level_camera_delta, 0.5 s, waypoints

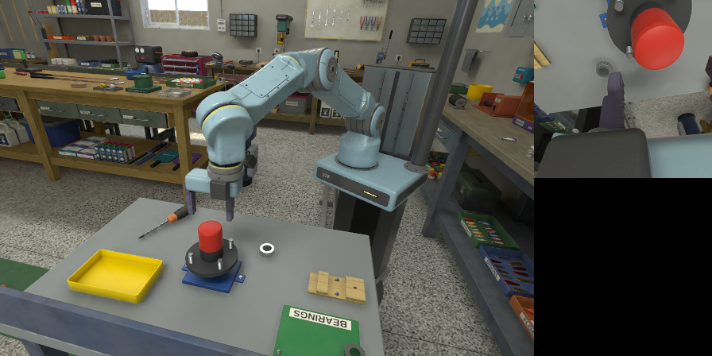R -71 334 478, -1 100 -1, -97 -1 23, 72. Camera 505, 1 46 89, 100 -3 0

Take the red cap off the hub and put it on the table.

R490555497500500499500
